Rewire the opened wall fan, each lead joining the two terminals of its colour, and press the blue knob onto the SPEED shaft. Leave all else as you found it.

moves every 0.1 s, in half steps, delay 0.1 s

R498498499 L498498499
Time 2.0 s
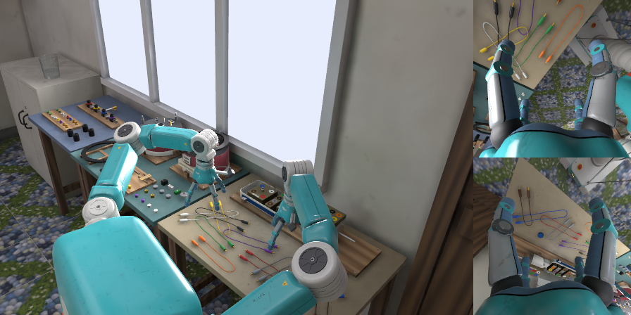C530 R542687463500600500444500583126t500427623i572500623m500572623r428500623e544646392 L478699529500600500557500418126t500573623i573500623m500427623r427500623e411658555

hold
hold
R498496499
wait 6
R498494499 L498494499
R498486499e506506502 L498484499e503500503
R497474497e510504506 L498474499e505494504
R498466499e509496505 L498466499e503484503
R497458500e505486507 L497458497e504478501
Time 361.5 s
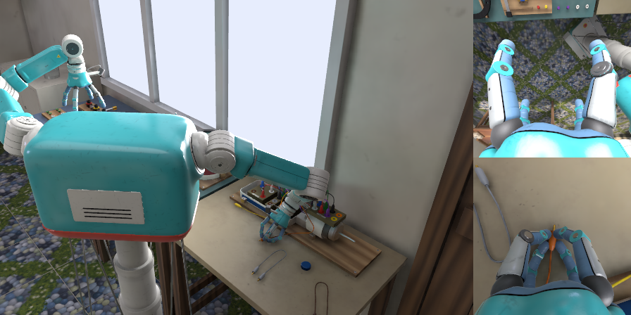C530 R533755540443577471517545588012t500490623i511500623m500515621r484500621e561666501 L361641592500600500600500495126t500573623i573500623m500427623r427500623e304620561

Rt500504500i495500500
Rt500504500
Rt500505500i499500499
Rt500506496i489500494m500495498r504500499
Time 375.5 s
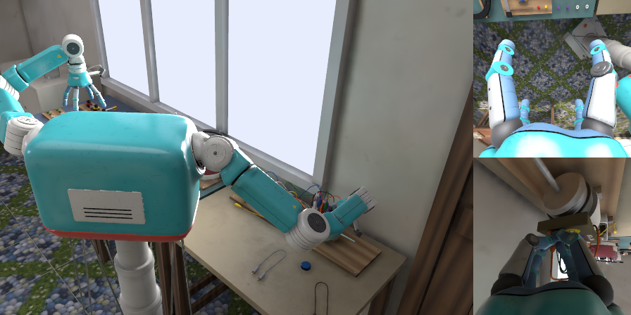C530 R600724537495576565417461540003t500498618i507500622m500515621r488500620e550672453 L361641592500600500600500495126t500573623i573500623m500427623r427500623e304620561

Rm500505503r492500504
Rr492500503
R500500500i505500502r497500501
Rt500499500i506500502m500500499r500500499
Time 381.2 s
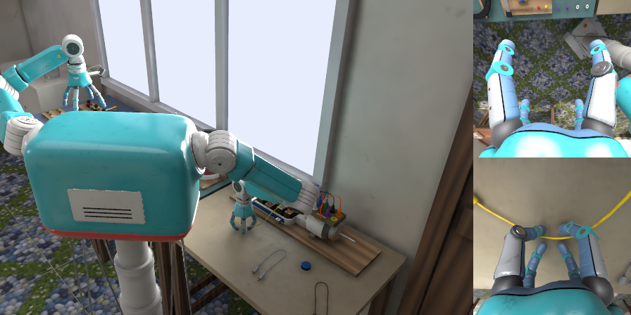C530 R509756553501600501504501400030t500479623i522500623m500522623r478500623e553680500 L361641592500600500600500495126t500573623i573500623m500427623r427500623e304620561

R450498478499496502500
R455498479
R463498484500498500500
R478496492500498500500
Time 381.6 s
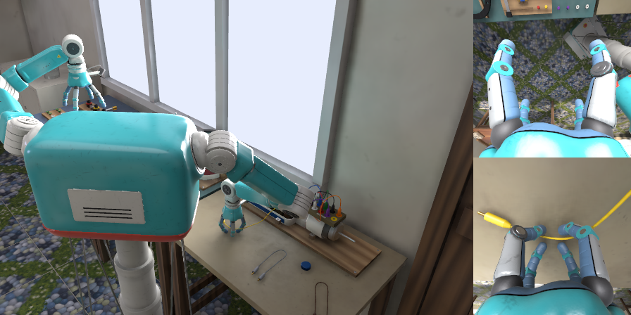C530 R499756549500600501507501400030t500479623i521500623m500522623r478500623e550684501 L361641592500600500600500495126t500573623i573500623m500427623r427500623e304620561

R493490499
R505480507
R511466509e510490504
R511454509e512486505
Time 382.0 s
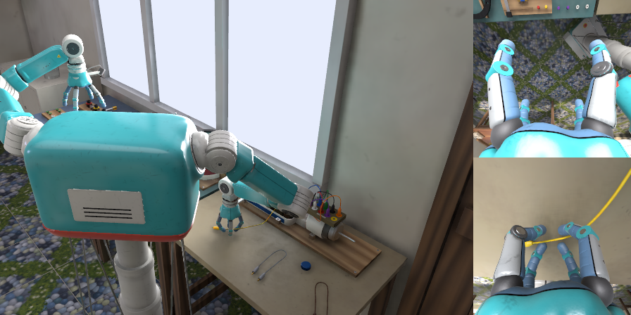C530 R499752550500600500507500400030t500479623i521500623m500522623r478500623e550683501 L361641592500600500600500495126t500573623i573500623m500427623r427500623e304620561

R511452509
R512456508
R506472505
hold
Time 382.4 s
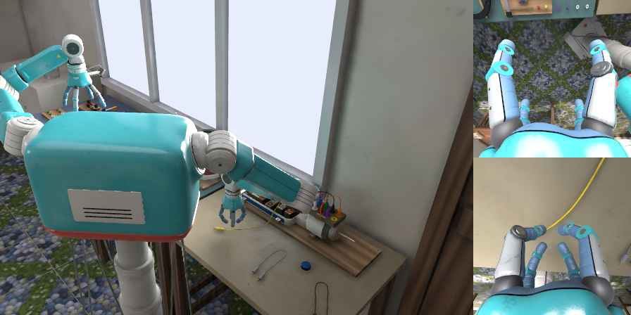C530 R501744552500600501507501400030t500479623i521500623m500522623r478500623e553679503 L361641592500600500600500495126t500573623i573500623m500427623r427500623e304620561

hold
R500498497
hold
hold
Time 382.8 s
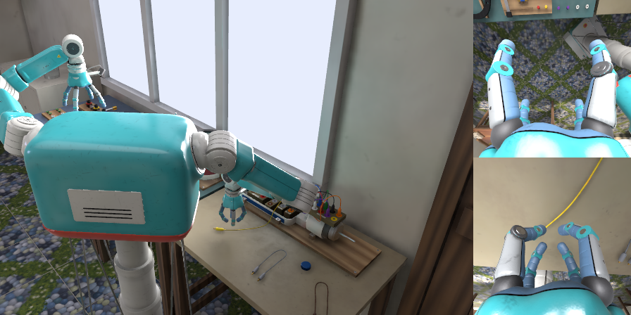C530 R501744552500600500507500400030t500479623i521500623m500522623r478500623e553679503 L361641592500600500600500495126t500573623i573500623m500427623r427500623e304620561

hold
hold
hold
hold
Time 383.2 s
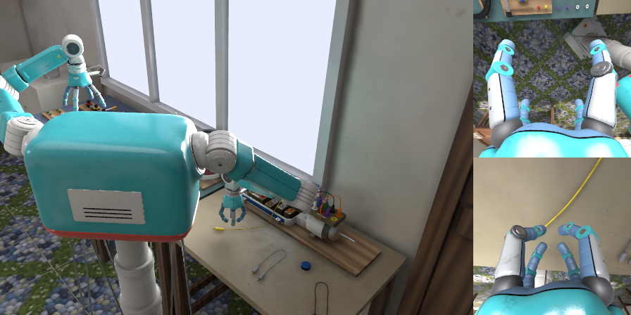C530 R501744552500600500507500400030t500479623i521500623m500522623r478500623e553679503 L361641592500600500600500495126t500573623i573500623m500427623r427500623e304620561

hold
hold
hold
hold
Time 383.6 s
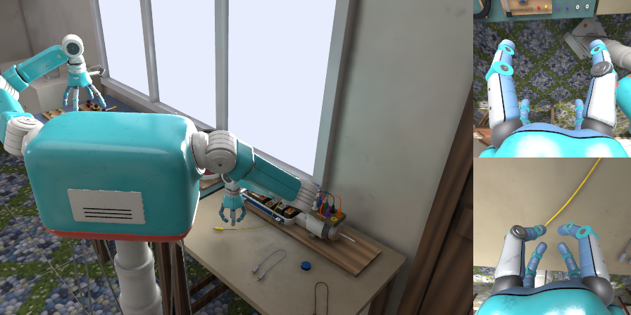C530 R501744552500600500507500400030t500479623i521500623m500522623r478500623e553679503 L361641592500600500600500495126t500573623i573500623m500427623r427500623e304620561

hold
hold
hold
hold
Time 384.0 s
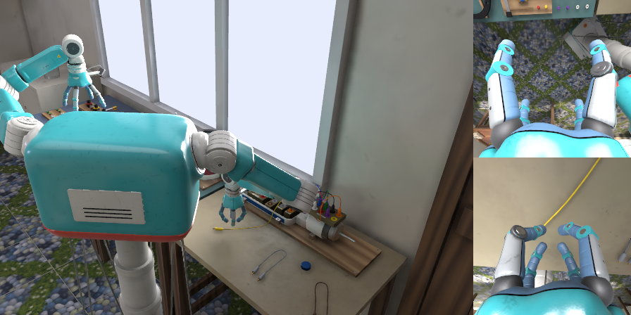C530 R501744552500600500507500400030t500479623i521500623m500522623r478500623e553679503 L361641592500600500600500495126t500573623i573500623m500427623r427500623e304620561

hold
hold
hold
hold
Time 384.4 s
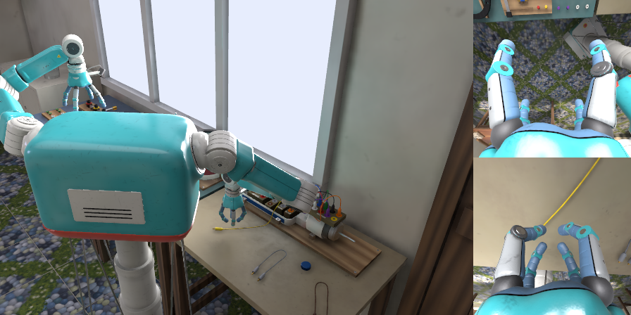C530 R501744552500600500507500400030t500479623i521500623m500522623r478500623e553679503 L361641592500600500600500495126t500573623i573500623m500427623r427500623e304620561

hold
hold
hold
hold
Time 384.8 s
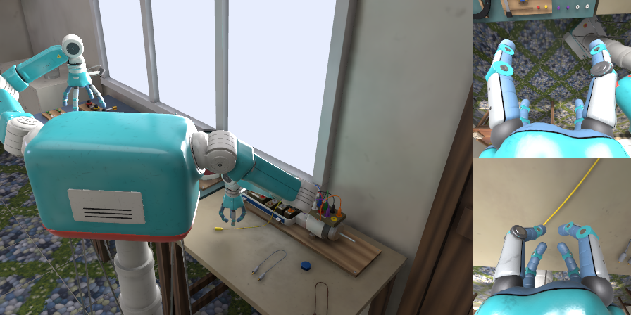C530 R501744552500600500507500400030t500479623i521500623m500522623r478500623e553679503 L361641592500600500600500495126t500573623i573500623m500427623r427500623e304620561

hold
hold
hold
hold
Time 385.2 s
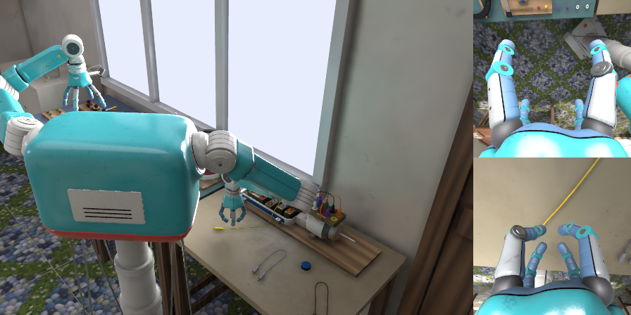C530 R501744552500600500507500400030t500479623i521500623m500522623r478500623e553679503 L361641592500600500600500495126t500573623i573500623m500427623r427500623e304620561

hold
hold
R498486499499494502500
R497476500499486504500
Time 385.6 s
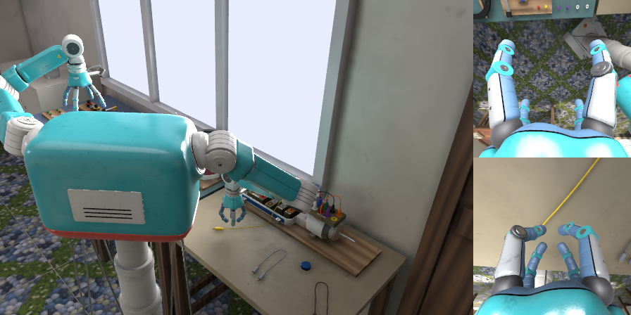C530 R501743552499600500509500400030t500479623i521500623m500522623r478500623e553678503 L361641592500600500600500495126t500573623i573500623m500427623r427500623e304620561

R496472502502468510500
R490476502504448517500
R487482502507438522500
R486488501509436523500e515476495
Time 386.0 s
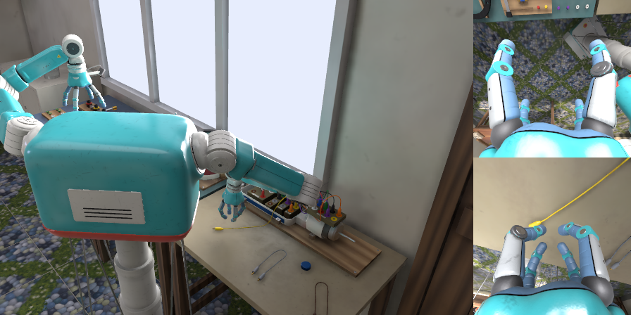C530 R499739552488599501540505409030t500479623i521500623m500522623r478500623e557672504 L361641592500600500600500495126t500573623i573500623m500427623r427500623e304620561

R489492501508452518500
R493496499506468511500
R494496500505476507500e509480511
R492496501505478507500e515450537
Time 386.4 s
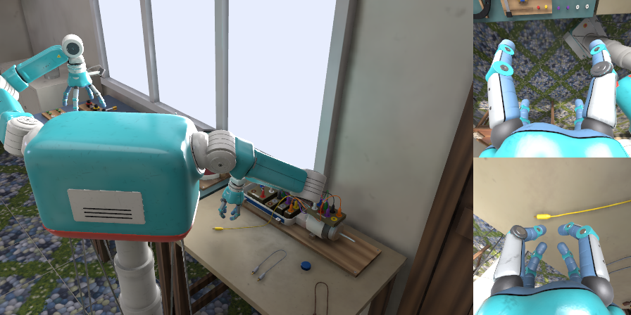C530 R497738553478598500564514424030t500479623i521500623m500522623r478500623e559669504 L361641592500600500600500495126t500573623i573500623m500427623r427500623e304620561

R492498501506478508500e520418562
R494498500503478508500e515400577
R496496499503480508500e500404582
R498496499506480508500e491408577
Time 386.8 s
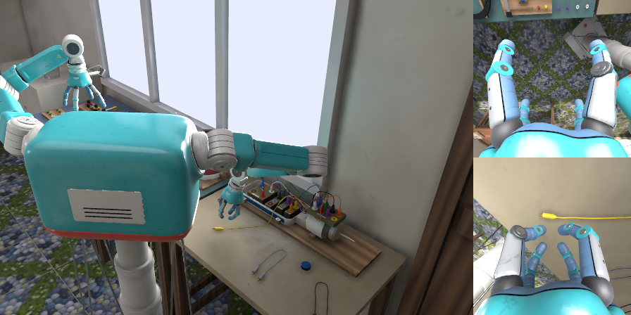C530 R495738553473596500574521436030t500479623i521500623m500522623r478500623e562650519 L361641592500600500600500495126t500573623i573500623m500427623r427500623e304620561

R497498497506480508500e480418575
R497498497506480508500e471426573
R497498497506480505500e468434568
R497498497506480505500e465450559
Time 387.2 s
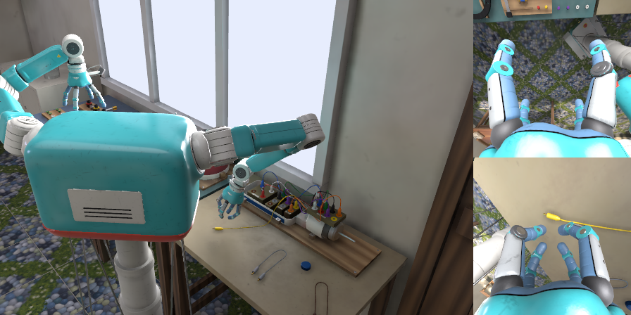C530 R494738553467595501581528448030t500479623i521500623m500522623r478500623e557634534 L361641592500600500600500495126t500573623i573500623m500427623r427500623e304620561

R496500499509474508500
R493502499517458514500
R489502501524442521500
R487502500530438523500
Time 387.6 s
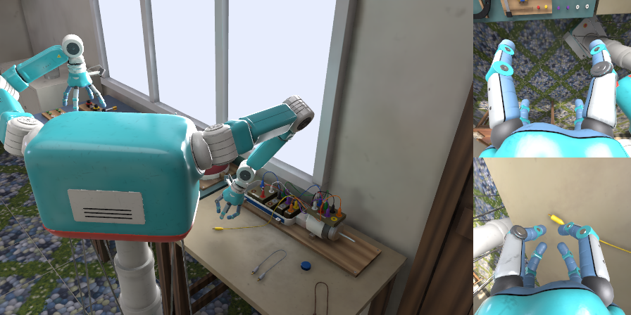C530 R492738554458591501588542478030t500479623i521500623m500522623r478500623e547625547 L361641592500600500600500495126t500573623i573500623m500427623r427500623e304620561

R487506500532440525500
R491510498534442524500
R490512499539442523500
R490516502541444523500
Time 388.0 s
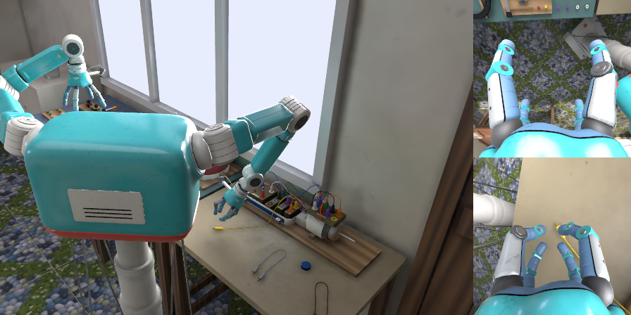C530 R489740554442581501578555529030t500479623i521500623m500522623r478500623e549631544 L361641592500600500600500495126t500573623i573500623m500427623r427500623e304620561

R492518501541448523500
R496520499541454523500
R501524498535462517500
R501528498521480510500
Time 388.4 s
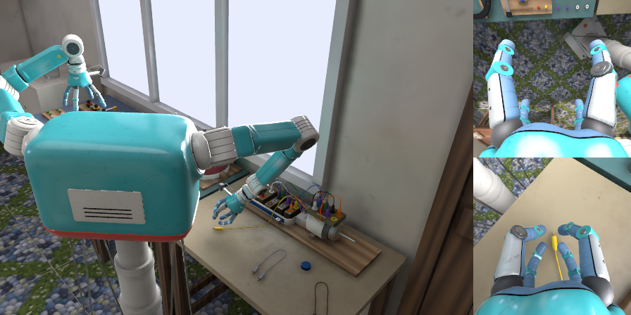C530 R488745554430571500553552567030t500479623i521500623m500522623r478500623e556645533 L361641592500600500600500495126t500573623i573500623m500427623r427500623e304620561

R500526500e504540477
Re499520492
R498502499501500498500
hold
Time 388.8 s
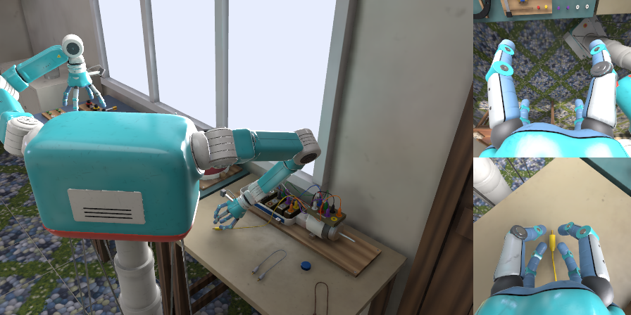C530 R488749555429571501551550570030t500479623i521500623m500522623r478500623e557650530 L361641592500600500600500495126t500573623i573500623m500427623r427500623e304620561

hold
hold
R500506500
R500516500e498522493
R498526499e496532489
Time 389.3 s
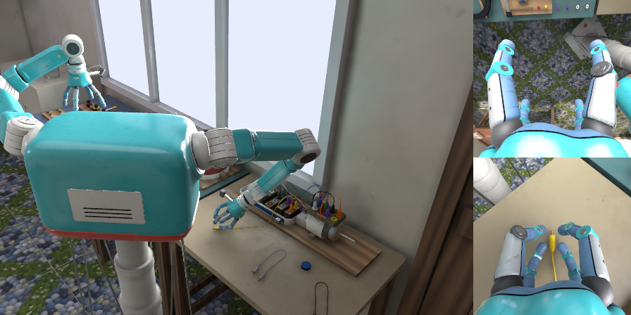C530 R488750555429571501551550570030t500479623i521500623m500522623r478500623e556652530 L361641592500600500600500495126t500573623i573500623m500427623r427500623e304620561

R498532499500498500500e493540486
R500526500
R500516500
R501510498t500505500i497500501m500498501r502500501
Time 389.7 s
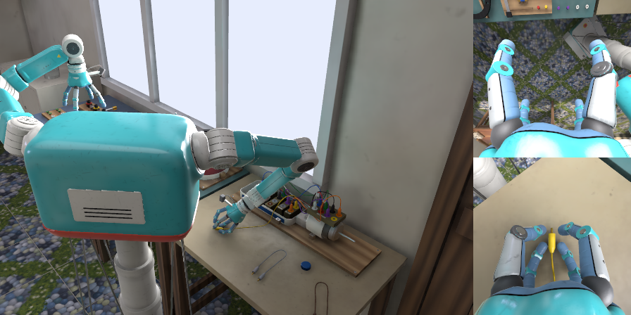C530 R488755555429570500550550571027t500479623i521500623m500519622r481500622e555657528 L361641592500600500600500495126t500573623i573500623m500427623r427500623e304620561

Rt500506500i496500501m500499502r502500502
R500508497t500506500i496500500m500499502r501500502
Rt500506500i494500500m500505502r495500502
Rt500506499i494500499r495500501
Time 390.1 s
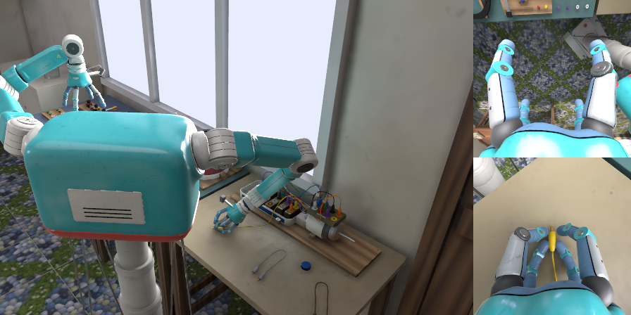C530 R488755555429571500550550571017t500485624i518500623m500515622r485500622e555657528 L361641592500600500600500495126t500573623i573500623m500427623r427500623e304620561

Rt500506500i494500500
Rt500505500i494500500
Rt500505500i495500500r495500502
Rt500505500i494500500
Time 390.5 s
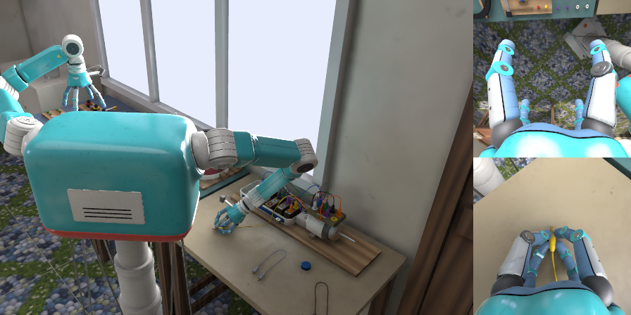C530 R488756555429571500550550571011t500491623i512500624m500516621r485500621e555658528 L361641592500600500600500495126t500573623i573500623m500427623r427500623e304620561

Rt500505500i494500500
Rt500503500i494500500
Rt500507496i490500494m500496499r504500499
Rt500520485i472500478m500478487r522500487
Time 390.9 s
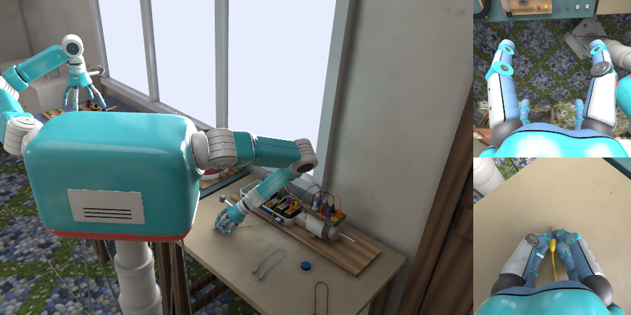C530 R488756555429571500550550571008t500494624i508500625m500516621r485500621e555658528 L361641592500600500600500495126t500573623i573500623m500427623r427500623e304620561

Rt500530473i461500458m500465471r535500470
Rt500532470i460500453m500463466r537500465
R501504496t500530471
hold
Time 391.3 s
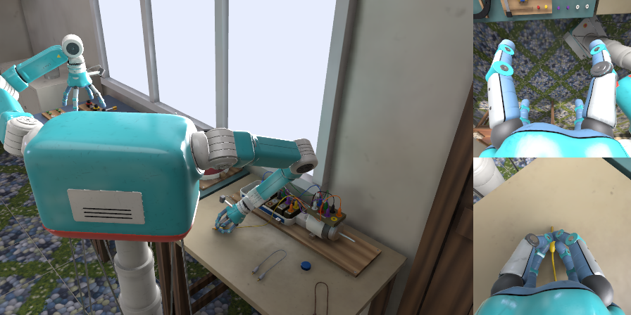C530 R488756555429570500550550571003t500497622i506500623m500514620r487500620e555658528 L361641592500600500600500495126t500573623i573500623m500427623r427500623e304620561

hold
R501486496e507494492
R507466495497504497500e516478487
R521436494487520497500t500526476i462500459m500465470r534500469e530448478
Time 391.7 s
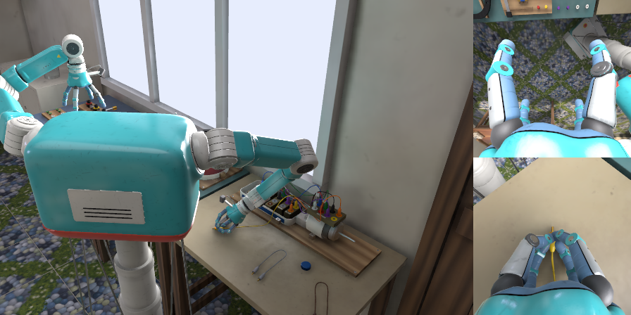C530 R488754555429571500550550571002t500498621i506500623m500514620r488500621e557656526 L361641592500600500600500495126t500573623i573500623m500427623r427500623e304620561

R536416492473538495500t500521482i467500468m500471478r529500477
R552416489466552494500t500520484i468500471m500472480r527500479
R559426487461558496500
R560436486461560496500
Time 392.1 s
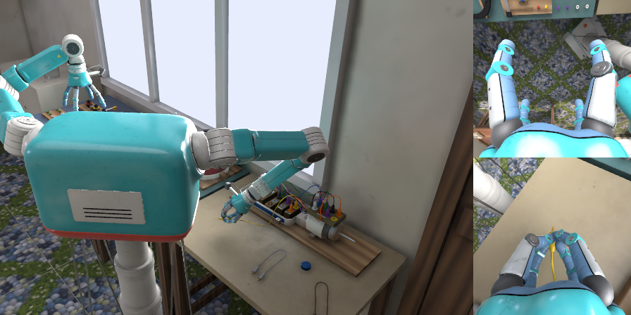C530 R497738553433574507569559541002t500498621i506500623m500514620r488500621e564638520 L361641592500600500600500495126t500573623i573500623m500427623r427500623e304620562

R560442486463562497500
R557448486463564500500
R557452486463564503500
R556454487465564504500
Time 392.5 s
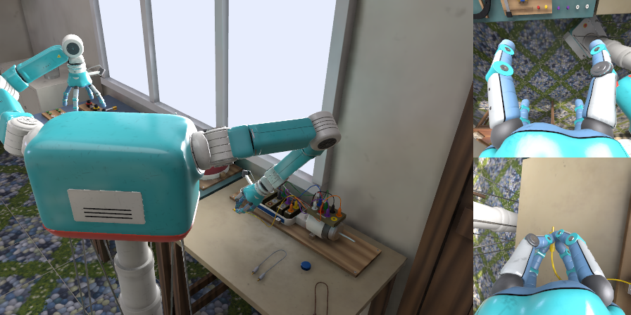C530 R509727551439578516577563489002t500498621i506500623m500514620r488500621e567623510 L361641592500600500600500495126t500573623i573500623m500427623r427500623e304620562

R553454488468564504500
R550456488468564504500
R550456488468566507500
R552458489471566509500
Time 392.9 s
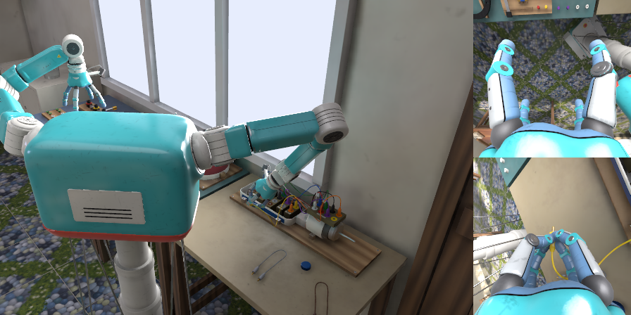C530 R521718548446581524558556441002t500498621i506500623m500514620r488500621e567613497 L361641592500600500600500495126t500573623i573500623m500427623r427500623e304620562

R550458488472568510500
R549458489473568513500
R549460489474568515500e488478437
R551464486474568515500
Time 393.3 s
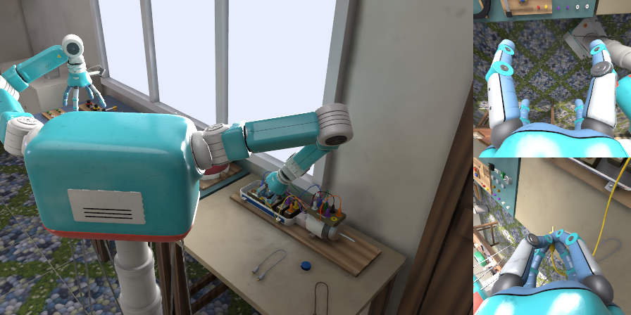C530 R532709546453582533516545412002t500498621i506500623m500514620r488500621e565609482 L361641592500600500600500495126t500573623i573500623m500427623r427500623e304620562

R551468484476568516500
R554470486480568517500
R557474483481568518500
R558482482483566520500
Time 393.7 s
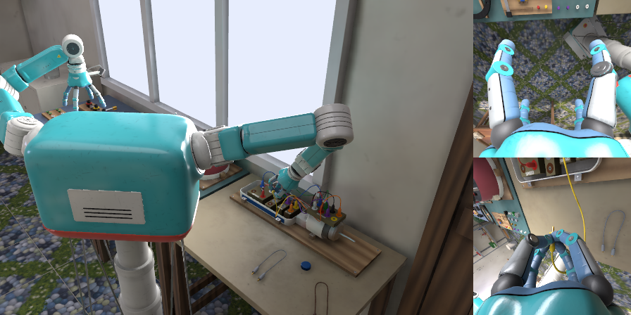C530 R544703543462583541466529411002t500498621i506500623m500514620r488500621e562604472 L361641592500600500600500495126t500573623i573500623m500427623r427500623e304620562

R560488480483568522500
R561492479485568524500
R561496476488566524500
R561502476489566525500
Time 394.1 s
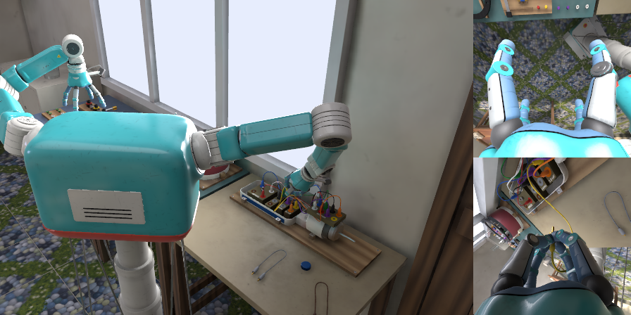C530 R557700539471583548423510437002t500498621i506500623m500514620r488500621e559601467 L361641592500600500600500495126t500573623i573500623m500427623r427500623e304620561

R563508476491568526500e497510482
R565512474492566528500e499514483
R565516471494566529500
R569518470495566530500
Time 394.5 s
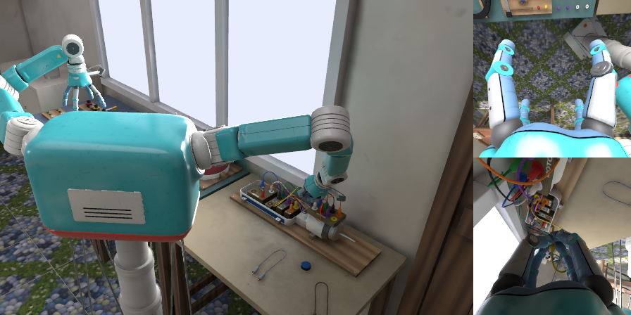C530 R570703534480581555402489481002t500498621i506500623m500514620r488500621e559604464 L361641592500600500600500495126t500573623i573500623m500427623r427500623e304620561

R570520471498566530500t500522482i466500468m500471477r529500477
R576524470499564531500t500520484i468500471m500472480r527500479
R576526473501562533500e518522529
R562530490502552528500e526512565
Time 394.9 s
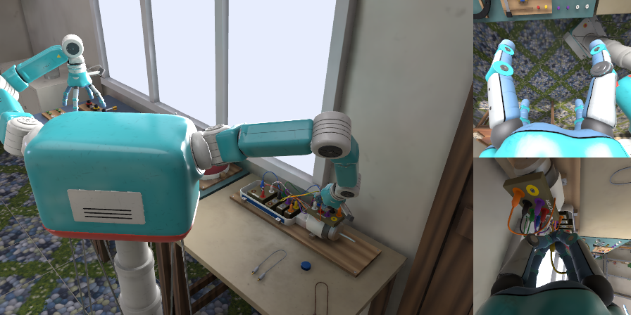C530 R586708528490578561410466528002t500498621i506500623m500514620r488500621e561608466 L361641592500600500600500495126t500573623i573500623m500427623r427500623e304620561

R543536511502540523500e529510591
R527534524501528514500
R512526529
R502516523
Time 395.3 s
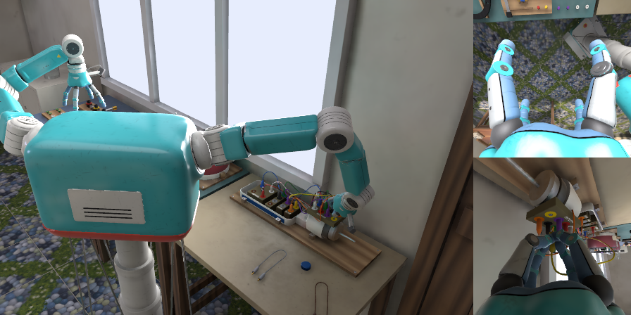C530 R595715530495576564426454549002t500498621i506500623m500514620r488500621e566611483 L361641592500600500600500495126t500573623i573500623m500427623r427500623e304620561

hold
hold
hold
hold
